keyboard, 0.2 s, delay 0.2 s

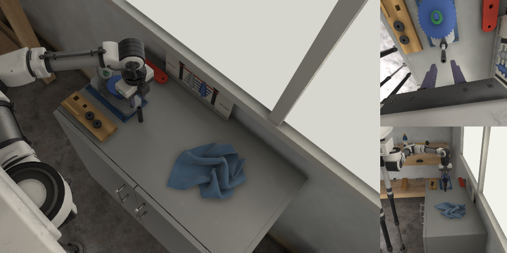R -98 939 549, 0 100 1, 66 0 75, 34. Base. Camera 1081, 7 90 44, 100 -7 0

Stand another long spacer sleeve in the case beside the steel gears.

> f3
